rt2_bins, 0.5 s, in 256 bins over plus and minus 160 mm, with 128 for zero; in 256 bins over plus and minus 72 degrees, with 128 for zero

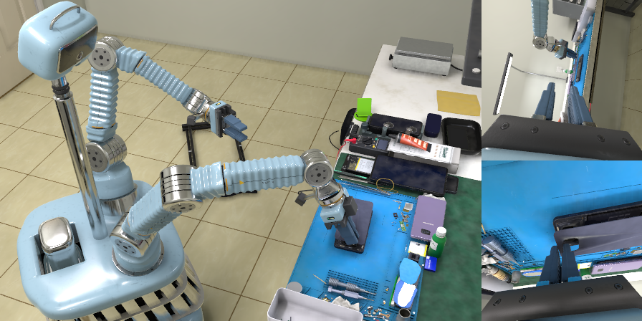R 533 -575 47, 34 -32 -88, 68 73 -1, 9. L 425 -142 121, 28 -96 1, -1 -1 -100, 26. Camera -70 -1319 1040, 30 72 -63, 91 -40 -3

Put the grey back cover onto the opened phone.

0 128 128 125 128 128 127 237 128 128 128 128 128 128 185
